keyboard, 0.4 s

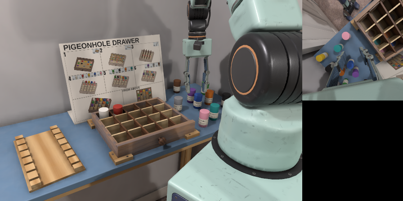R 183 355 850, 7 99 -13, -99 5 -11, 52. Camera 489, 1 44 90, 100 -2 0

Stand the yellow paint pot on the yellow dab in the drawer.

> d108 f1 w20 k8 q10
